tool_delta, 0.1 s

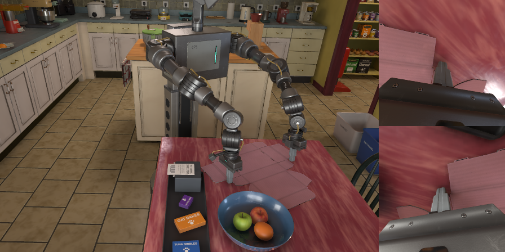R 202 817 993, 5 100 -8, -47 10 88, 0. L 539 818 1172, 6 99 -10, 47 -12 -88, 0. Base. Camera 832, 1 48 88, 100 -3 0

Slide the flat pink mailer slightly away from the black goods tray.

R499502505500500500500 L499497504500500500501
